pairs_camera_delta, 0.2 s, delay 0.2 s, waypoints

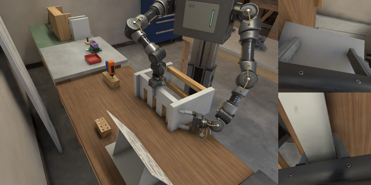R 119 6 1344, 1 81 59, -85 31 -42, 35. L 248 161 1202, -96 -16 22, -1 -80 -60, 108. Base. Camera 937, -1 -81 -59

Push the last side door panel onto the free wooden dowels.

R: position x=+7 y=+6 z=-8 rotation rx=-0.6 ry=+0.0 rz=-0.2 grip=-35 | L: position x=-16 y=-14 z=+16 rotation rx=-3.5 ry=+2.9 rz=-0.8 grip=+1 | base forward=+0 left=+0 turn_left=+0.0
